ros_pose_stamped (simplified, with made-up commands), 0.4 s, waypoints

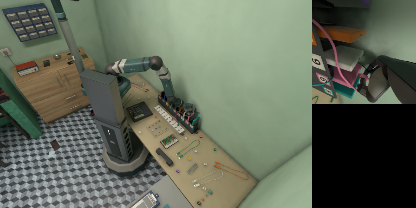R 198 -650 176, -38 -73 -57, 87 -49 4, 0, tips 18 36 105, 19 57 106, 7 45 63. Base. Camera -754 -691 1249, 64 26 -73, 39 -92 1
pose: {position: {x: 0.1980, y: -0.6500, z: 0.1763}, orientation: {x: 0.767, y: 0.441, z: -0.393, w: 0.250}}
gripper: {position: 0.0000}
thumb: {thumb_x: 0.0175, thumb_y: 0.0365, thumb_z: 0.1052}
index: {index_x: 0.0187, index_y: 0.0568, index_z: 0.1065}
middle: {middle_x: 0.0066, middle_y: 0.0446, middle_z: 0.0629}
base: {forward: 0.0000, left: 0.0000, turn_left: 0.000}

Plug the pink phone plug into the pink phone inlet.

pose: {position: {x: 0.1981, y: -0.6469, z: 0.1752}, orientation: {x: 0.768, y: 0.438, z: -0.396, w: 0.249}}
thumb: {thumb_x: 0.0197, thumb_y: 0.0522, thumb_z: 0.0964}
index: {index_x: 0.0220, index_y: 0.0421, index_z: 0.0974}
middle: {middle_x: 0.0066, middle_y: 0.0446, middle_z: 0.0628}
base: {forward: -0.0004, left: 0.0000, turn_left: 0.000}
